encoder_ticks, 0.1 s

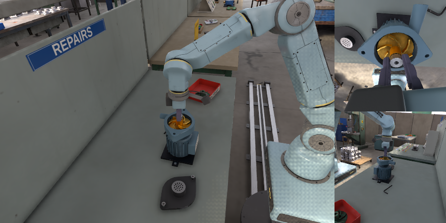R joints 18 25 37 99 -36 72 -11, 538 80 186, 1 1 -100, 27 -96 0, 22. Torso joints 413. Camera 388 629 648, 26 -75 -61, -96 -29 -6
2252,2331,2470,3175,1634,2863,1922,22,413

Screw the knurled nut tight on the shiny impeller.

2202,2324,2402,3164,1669,2868,2194,17,413
